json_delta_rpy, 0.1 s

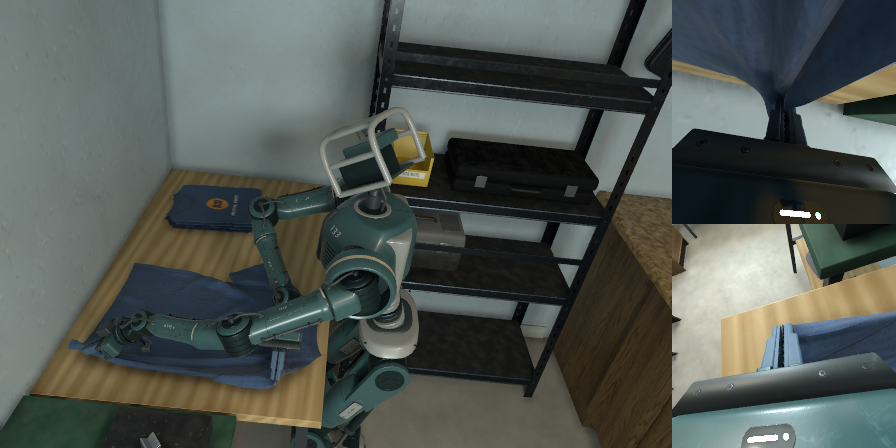R 241 258 856, 1 76 -65, 100 -5 -4, 4. L 763 223 845, 82 1 -57, -1 100 0, 3. Base. Camera 140 1253 2025, -1 -83 -55, -99 -5 9

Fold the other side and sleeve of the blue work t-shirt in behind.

{"right": {"position": {"x": -0.2, "y": -5.9, "z": 5.7}, "rotation": {"roll": -0.4, "pitch": 3.1, "yaw": -2.5}, "grip": 0.01}, "left": {"position": {"x": -0.3, "y": -3.7, "z": 4.1}}}
